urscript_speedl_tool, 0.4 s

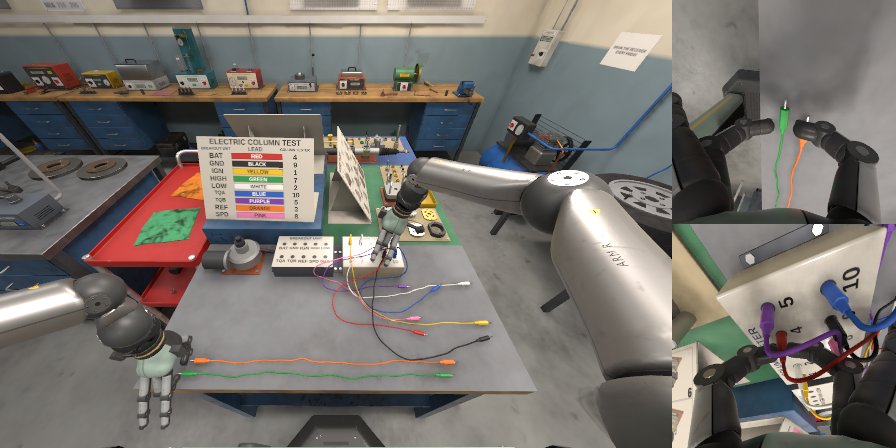R 165 606 533, -25 97 3, -26 -4 -96, 5, tips 0 -14 129, 23 104 128, 0 9 132, -23 103 129. L -388 661 147, 2 100 -10, -1 10 100, 18, tips 0 19 129, 23 -102 129, 0 -17 131, -23 -103 129. Base. Head 0 44. Camera 687, 0 70 72, 100 0 0

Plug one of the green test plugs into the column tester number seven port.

speedl(in_tool([0.008, 0.003, 0.026, 0.00, 0.00, 0.00]), a=5) # right
rq_move(255) # right
set_thumb([0.000, 0.000, 0.000]) # right
set_index([0.000, 0.000, 0.000]) # right
set_middle([0.000, 0.000, 0.000]) # right
set_ring([0.000, 0.000, 0.000]) # right
speedl(in_tool([0.000, -0.002, 0.000, 0.00, 0.00, 0.00]), a=5) # left
rq_move(219) # left
set_thumb([0.000, 0.000, 0.000]) # left
set_index([0.000, 0.000, 0.000]) # left
set_middle([0.000, 0.000, 0.000]) # left
set_ring([0.000, 0.000, 0.000]) # left
set_base([0.000, 0.000, 0.000])
set_head([0.00, 0.00])
